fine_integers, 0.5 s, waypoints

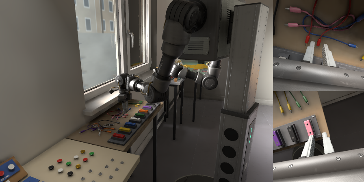R 478 -160 846, 30 7 -95, 25 -97 1, 22. L 511 162 778, -3 -4 -100, 42 -91 2, 22. Base. Camera -327 965 1235, 65 -71 -27, -74 -67 -2
47780,-15963,84550,-30463,-3964,-4837,2222,51100,16207,77805,30382,6737,-622,2196,0,0,0

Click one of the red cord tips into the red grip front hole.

47748,-15937,84566,-30460,-3968,-4838,2222,51334,16209,75261,30328,6749,-2044,2196,-3,0,-4
